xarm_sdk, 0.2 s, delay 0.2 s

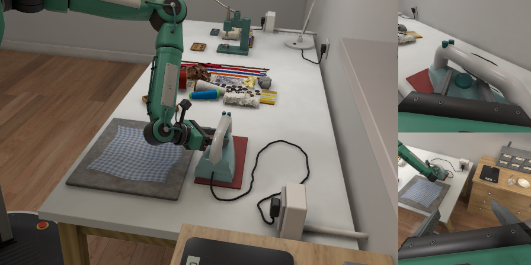R 449 -35 461, 41 69 -60, 91 -37 20, 110. L 481 644 97, 21 94 -27, 98 -22 0, 52. Camera 1315 -102 759, -68 54 -50, 60 80 4
right.set_servo_cartesian([449.3, -35.0, 461.1, 161.2, -50.9, 82.7])
right.set_gripper_position(850)
left.set_servo_cartesian([480.8, 644.3, 97.0, 179.6, -74.4, 77.7])
left.set_gripper_position(400)

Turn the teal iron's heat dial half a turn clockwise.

right.set_servo_cartesian([449.2, -35.3, 461.0, 161.1, -51.0, 82.8])
left.set_servo_cartesian([481.1, 646.0, 97.0, 179.7, -74.4, 77.6])
left.set_gripper_position(91)
